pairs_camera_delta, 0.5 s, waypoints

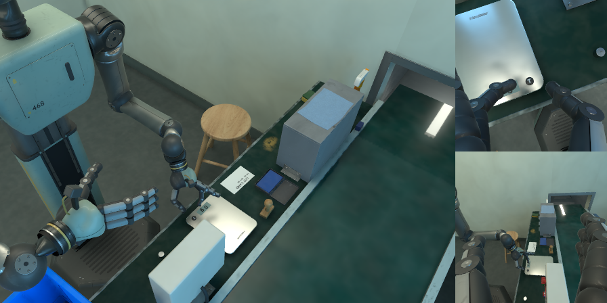R -214 67 783, 52 -52 67, 85 41 -34, 126, tips 0 -75 145, 23 74 147, 0 74 147, -23 74 147. L -130 192 1366, 23 91 35, -89 34 -29, 40, tips 0 30 145, 23 -100 132, 0 -28 146, -23 -100 131. Camera 1253, 3 -65 -76

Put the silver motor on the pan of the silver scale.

R: position x=+0 y=+0 z=+0 rotation rx=-0.1 ry=+0.0 rz=+0.0 | L: position x=-82 y=+95 z=-60 rotation rx=+4.5 ry=+1.6 rz=+7.1 grip=-1 thumb thumb_x=+0 thumb_y=+0 thumb_z=+0 index index_x=+0 index_y=-4 index_z=-3 middle middle_x=+0 middle_y=+0 middle_z=+1 ring ring_x=+0 ring_y=-4 ring_z=-3
